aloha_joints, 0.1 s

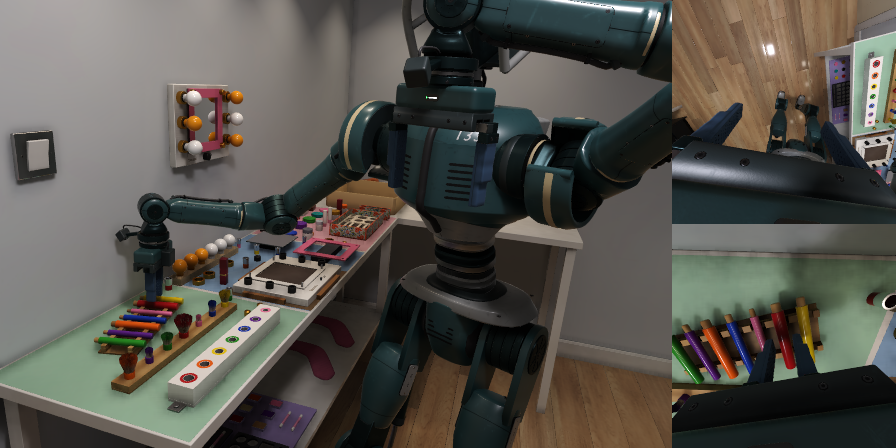R joints 17 44 8 74 39 -98 31, 420 -547 50, 3 -1 -100, -75 -66 -2, 25. L joints 133 43 -102 107 -55 98 -117, 379 173 438, 0 0 -100, 0 -100 0, 110. Torso joints 456. Base. Camera 894 518 556, -68 -68 -27, -71 70 5
[2.321, 0.754, -1.787, 1.859, -0.968, 1.716, -2.050, 1.00, 0.293, 0.762, 0.140, 1.284, 0.673, -1.708, 0.548, 0.23, 0.456, 0.000, 0.000, 0.000]

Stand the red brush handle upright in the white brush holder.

[2.321, 0.754, -1.787, 1.859, -0.968, 1.716, -2.050, 1.00, 0.288, 0.741, 0.126, 1.240, 0.657, -1.655, 0.535, 0.23, 0.456, 0.000, 0.000, 0.000]
